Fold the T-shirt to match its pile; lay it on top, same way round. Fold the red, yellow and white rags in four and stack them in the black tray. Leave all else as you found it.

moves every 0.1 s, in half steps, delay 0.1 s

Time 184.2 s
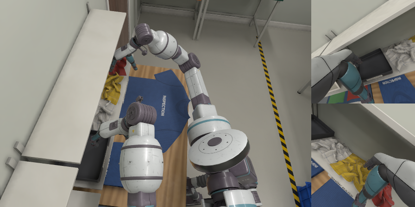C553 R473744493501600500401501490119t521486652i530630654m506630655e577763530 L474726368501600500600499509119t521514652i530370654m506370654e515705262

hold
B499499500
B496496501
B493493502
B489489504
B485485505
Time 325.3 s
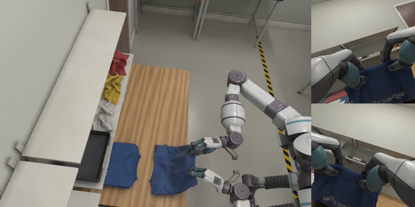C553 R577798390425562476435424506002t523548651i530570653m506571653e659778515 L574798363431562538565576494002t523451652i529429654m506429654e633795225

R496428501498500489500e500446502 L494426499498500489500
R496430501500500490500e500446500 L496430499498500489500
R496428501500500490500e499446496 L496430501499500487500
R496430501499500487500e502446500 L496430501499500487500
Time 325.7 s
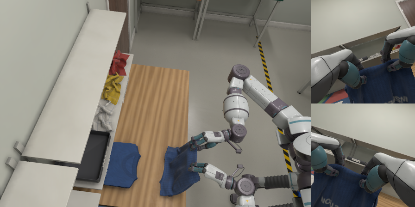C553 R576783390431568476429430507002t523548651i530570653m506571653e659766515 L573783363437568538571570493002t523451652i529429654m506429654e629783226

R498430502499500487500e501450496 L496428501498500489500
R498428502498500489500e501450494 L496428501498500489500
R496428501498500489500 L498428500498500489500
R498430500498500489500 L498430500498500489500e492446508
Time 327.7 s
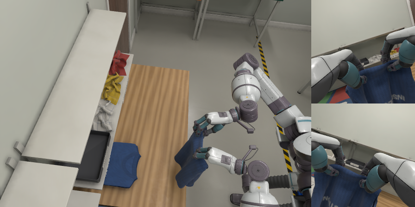C553 R575745390446580474416447508002t523548651i530570653m506571653e659742511 L572746363453580536584553491002t522451652i529429654m506430654e623758233

hold
hold
hold
B501500500
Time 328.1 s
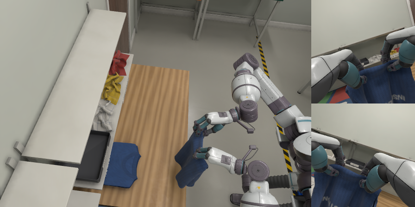C553 R575745390446580474416447508002t523548651i530570653m506571653e659742511 L572746363453580536584553491002t522451652i529429654m506430654e623758233

B508500500
B521500500
B535500501
B547500501
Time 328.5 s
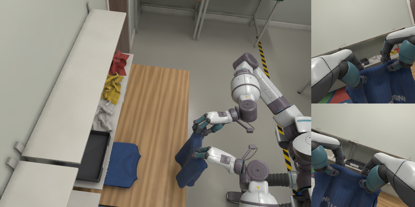C553 R573744391446580474416446508002t523548651i530570653m506571653e656742511 L570745363452580536584554491002t522451652i529429654m506430654e620758233

R487508501498500498500 B555500501
R494502501 L494502501 B560500501
B561500501
B559500501
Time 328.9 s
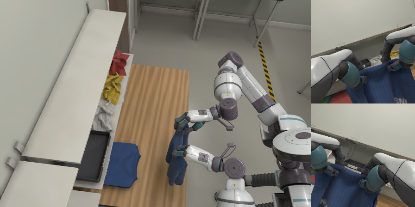C553 R545745393447580474416447508002t523548651i530570653m506571653e626742514 L542746365453580536584553492002t522451652i529429654m506430654e591758236

B553500500
B544500500
B533501500
B520501501
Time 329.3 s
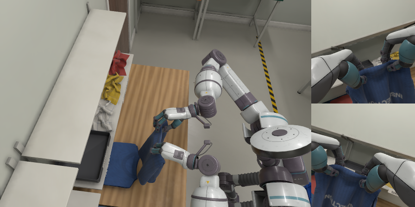C553 R522746395447581474415447508002t523548651i530570653m506571653e606742516 L519746367453581536584553492002t522451652i529429654m506430654e571758237

hold
hold
hold
hold
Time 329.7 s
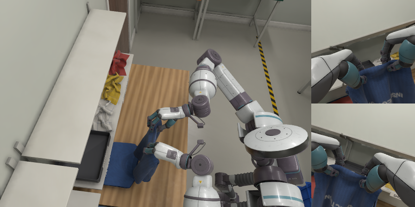C553 R520745395447580473416447508002t523548651i530570653m506571653e604742516 L518746367453580536584553492002t522451652i529429654m506430654e570758237

hold
hold
hold
hold
